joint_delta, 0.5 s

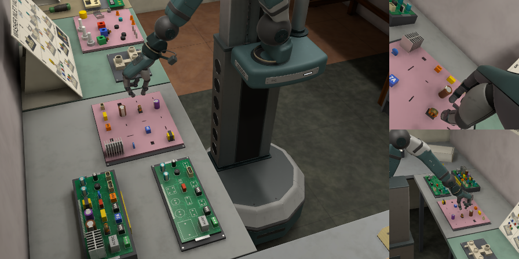R joints 90 14 126 2 1, 79 -489 86, 1 0 -100, -1 -100 0, 8, tips 15 30 125, 15 63 125, 7 44 74. Torso joints 541. Base. Camera 1174 -665 909, -70 24 -67, 33 95 0

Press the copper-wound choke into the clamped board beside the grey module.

R497564509428496501t500499499i500500500m500500500
